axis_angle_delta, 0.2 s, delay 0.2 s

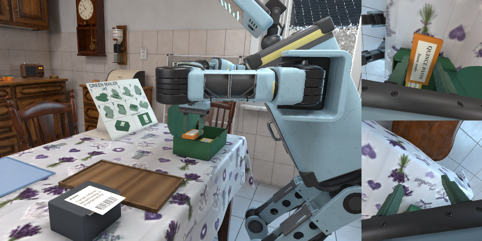R 423 -433 151, -1 -1 -100, -86 -52 2, 75. L 384 29 122, 0 0 -100, 97 -24 0, 49. Base. Camera 246 968 394, 19 -95 -24, -98 -21 3

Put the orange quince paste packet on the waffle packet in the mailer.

right position: 0.0 0.0 0.0; rotation: 0.87 -0.49 -0.02 0.1
left position: -2.5 -10.8 -0.7; rotation: -0.95 -0.28 -0.10 0.3; gripper: 4.5
base: 0.0 0.0 0.0
